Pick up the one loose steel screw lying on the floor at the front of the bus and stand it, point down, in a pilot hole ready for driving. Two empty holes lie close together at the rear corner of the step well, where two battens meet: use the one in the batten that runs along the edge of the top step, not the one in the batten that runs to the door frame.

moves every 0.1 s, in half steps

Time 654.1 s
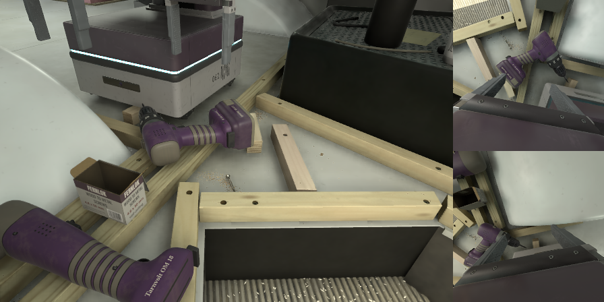C536 R420546404500600500411500545110e412438452 L489551405500600500411500545110e488424424

R500502498 L500502498500500500460
L505506493500508500460
L509510484502520500460
L519516467502544502460
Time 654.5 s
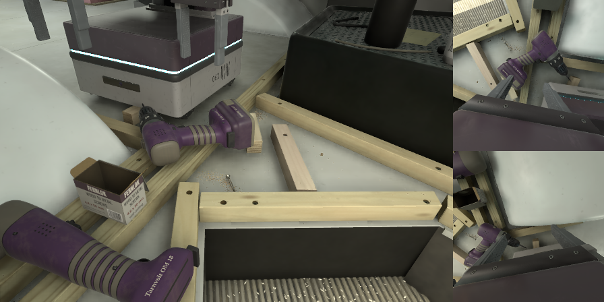C536 R420546404500600500411500545110e412438452 L490552403500600500416500555065e489425423

L529524448503572503460
L535532439505594503460
L537536438505606503485
L534540443503610503500
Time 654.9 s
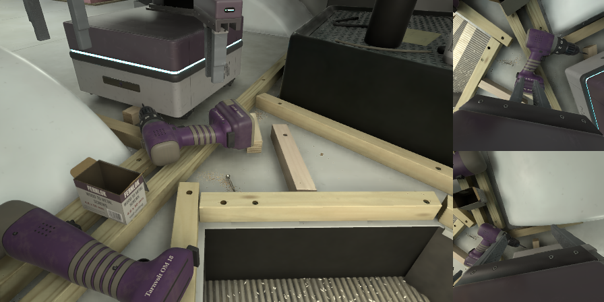C536 R420546404500600500411500545110e412438452 L497558392498600504460496592021e494432414

L529544448503612505500
L525548455503612505500
L523552464501612506500
L518560471501612506500
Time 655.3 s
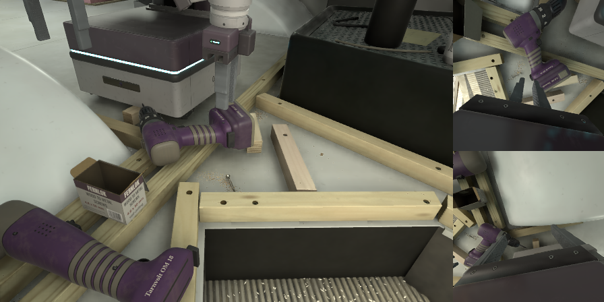C536 R420546404500600500411500545110e412438452 L503569382499600508548493587021e498444406

L514570478501612506500
L511584483501604506500
L508600488501594506500
L505606493499566504500
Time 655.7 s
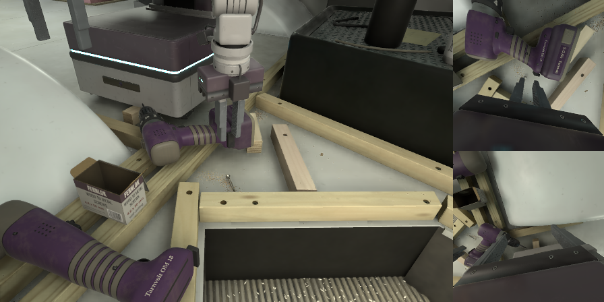C536 R420546404500600500411500545110e412438452 L505587379501599511594495534021e499460398

L502602498498532502500
L500588498
L500572498
L500552498
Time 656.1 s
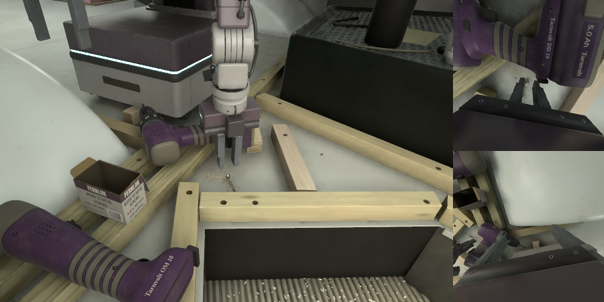C536 R420546404500600500411500545110e412438452 L505604379501599510596496527021e500476394

L500536500
L500522500
L500512500
hold
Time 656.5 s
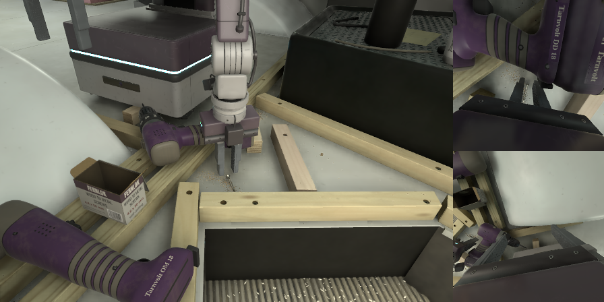C536 R420546404500600500411500545110e412438452 L505607379501600510596496527021e500481394

L500504500
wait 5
L500504498
hold
hold
L500504498
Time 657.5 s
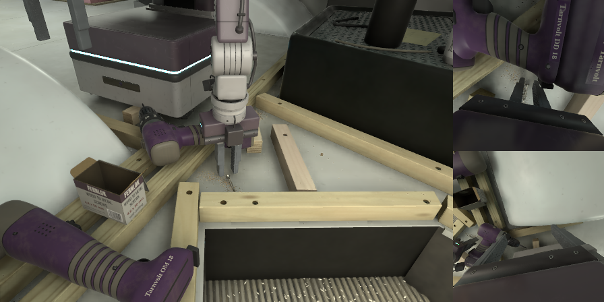C536 R420546404500600500411500545110e412438452 L505608379501600510596496527021e500481394

L500508500
L500514500
L500516498
L500516498500498500500
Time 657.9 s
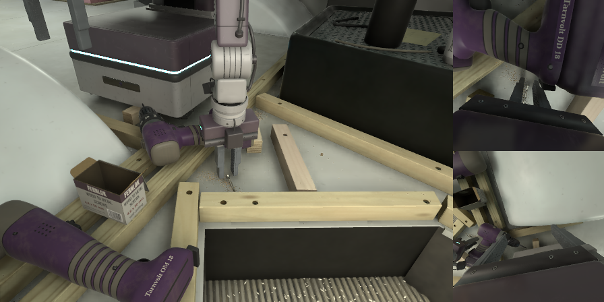C536 R420546404500600500411500545110e412438452 L505609379501600510596496527021e500483394

L500514500
L500512500
L500510498500500500487
hold
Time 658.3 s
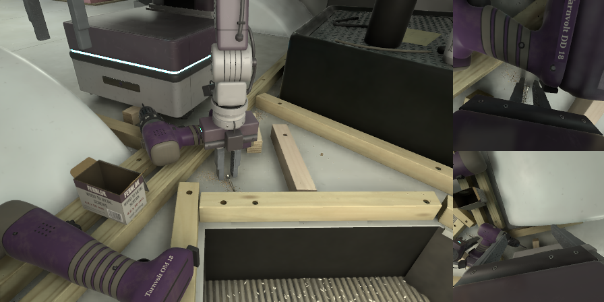C536 R420545404500600500411500545110e412438452 L505611379501600509596496528021e500484394

L500508500500500500500
hold
L500508500500500500497
hold
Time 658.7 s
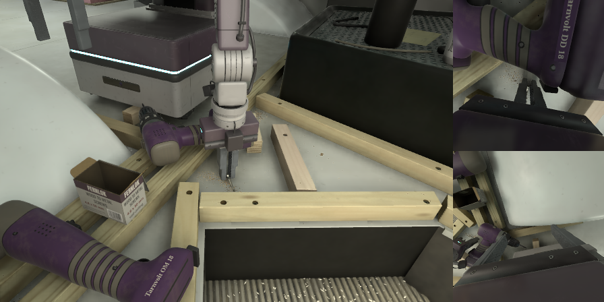C536 R420546404500600500411500545110e412438452 L505611379501600509596497528010e500484394

L500508500502500500505
hold
hold
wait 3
L500496500
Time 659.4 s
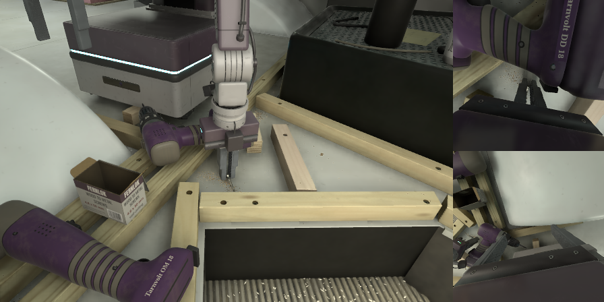C536 R420546404500600500411500545110e412438452 L505611379501600509596497528010e500484394

L500480498500498500500
L497456488498492500500
L493440479497480503500
L488438466494452510500
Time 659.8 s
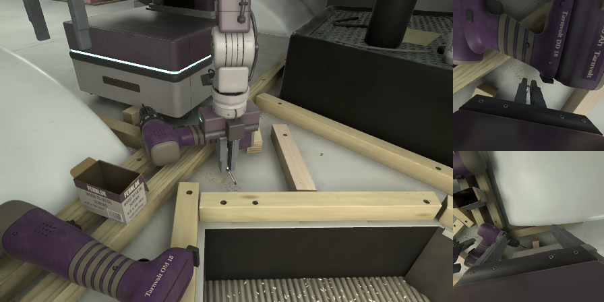C536 R420546404500600500411500545110e412438452 L504602377500600507594498534010e500476394

L483444453494424518500
L478454437493412524500
L475464426494412530500
L474472420493412534500
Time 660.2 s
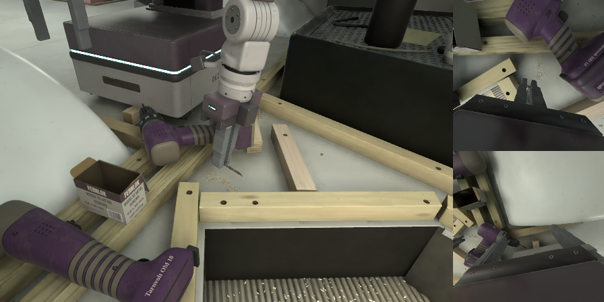C536 R420546404500600500411500545110e412438452 L500591365483598498558512580010e504470396

L473478416492414539500
L475486415493416541500
L478492419496418544500
L482500430498422546500
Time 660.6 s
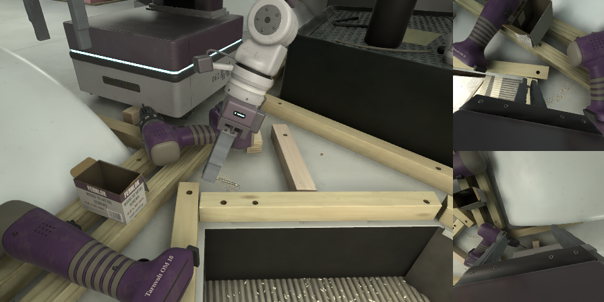C536 R420546404500600500411500545110e412438452 L494587348463590477496523597010e509474397

L487504441500426545500
L492508457503434542500
L497512470504444538500
L501514485505454532500
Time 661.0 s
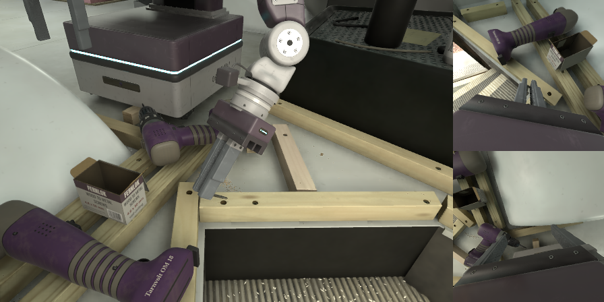C536 R420546404500600500411500545110e412438452 L493588338453578458446512583010e513482398

L503514493505464523500
L503512497505474515500
L502510500505484511500
L502506500501492506500
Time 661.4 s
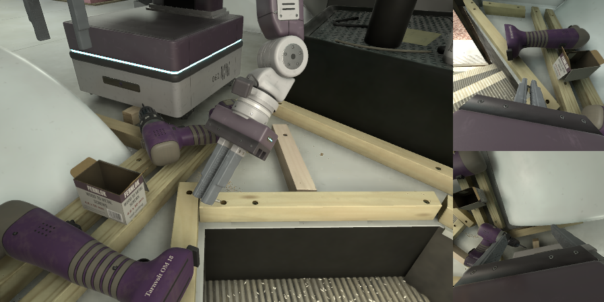C536 R420546404500600500411500545110e412438452 L493590338453573451429501570010e514485398

L502504500500496502500
hold
hold
L500506500
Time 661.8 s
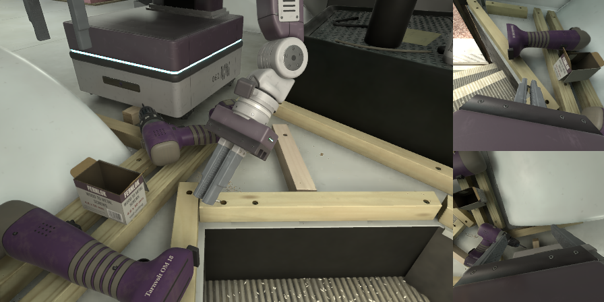C536 R420546404500600500411500545110e412438452 L493590338453573450427500569010e514485398

L502508502
L505510503
L505512505
L506514507
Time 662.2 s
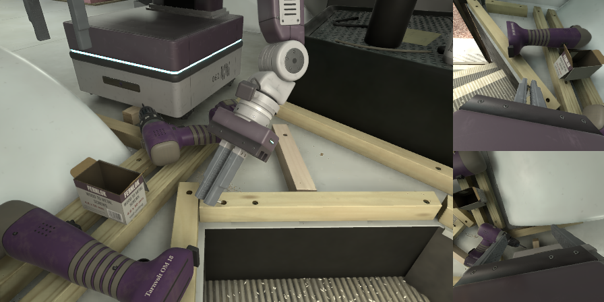C536 R420546404500600500411500545110e412438452 L494591339453573450428501569010e515486399

L506514507
L505512505
L505508503
L507502505502500500500
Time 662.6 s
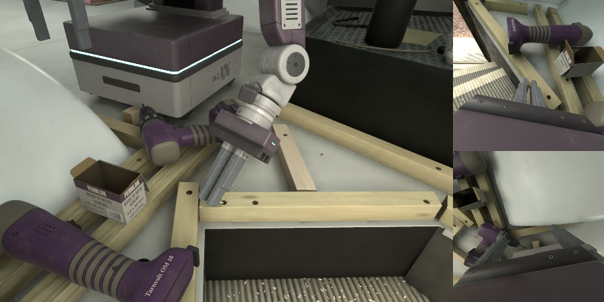C536 R420546404500600500411500545110e412438452 L495593340453573450428500569010e516487399

L510496508505500497500
L513492511508500492500
L516490517510500490500
L519492520512500489500
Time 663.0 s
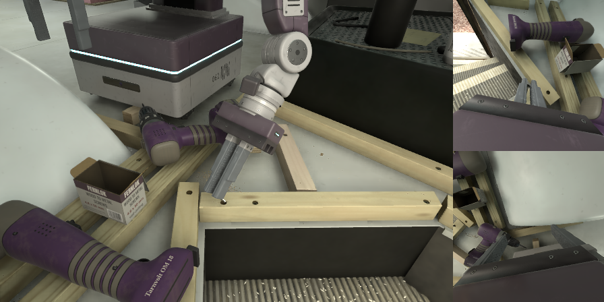C536 R420546404500600500411500545110e412438452 L498590343457578454427501569010e516482399

L521494522512500491500
L519496520512500491500
L518498516510500492500
L513500511508500492500
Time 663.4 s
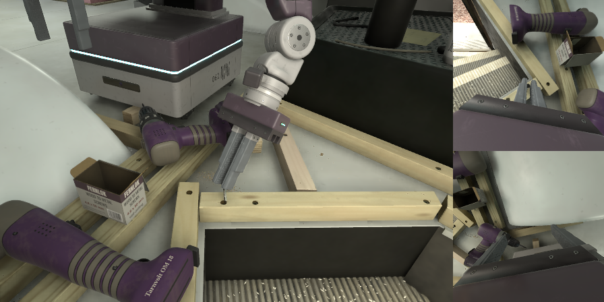C536 R420546404500600500411500545110e412438452 L501589346461583459427500569010e516477399

L508502508507500494500
L503504505
hold
L497502497
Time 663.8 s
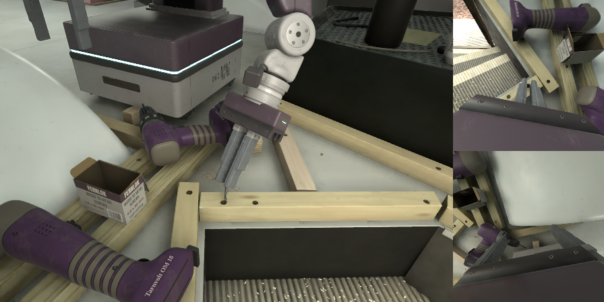C536 R420546404500600500411500545110e412438452 L502589348463585461427500569010e516476399

L494500491
L494502491
L499506496
L500512498
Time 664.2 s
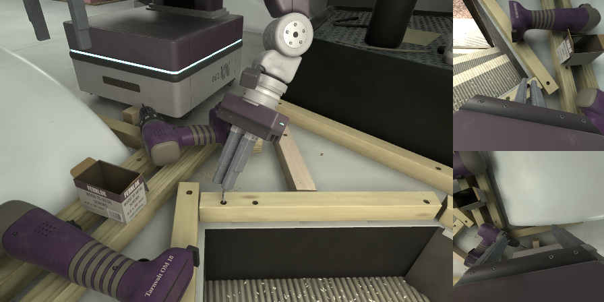C536 R420546404500600500411500545110e412438452 L501589347463585462427500569010e515476399

L502514498
L502520498
L500522500
L500524500
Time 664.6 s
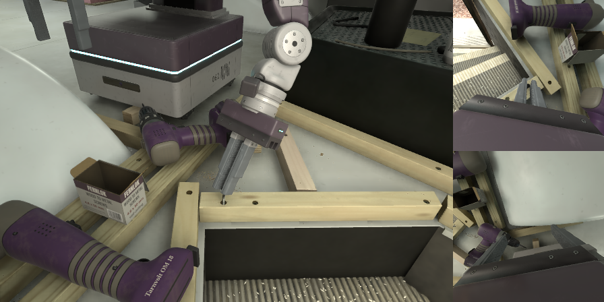C536 R420546404500600500411500545110e412438452 L501592347463585462427500569010e515479399

L500524500
L502526498
L502526500
L500524500
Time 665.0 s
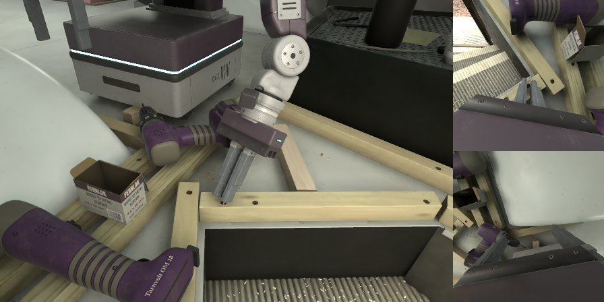C536 R420546404500600500411500545110e412438452 L501598347463585462427500569010e515484399

L500512498
hold
hold
L500504498
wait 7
